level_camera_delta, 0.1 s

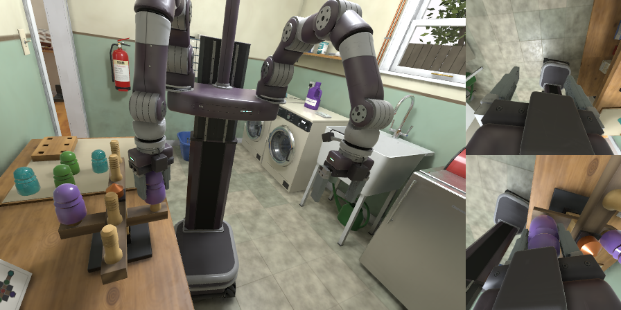R -159 372 472, 3 100 2, -67 3 -75, 56. L 317 312 456, 0 100 0, -99 0 -16, 94. Base. Camera 1351, 7 45 89, 99 -15 0

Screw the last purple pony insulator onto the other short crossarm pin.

R502501501501555501490 L500500500500500500500 B500500500
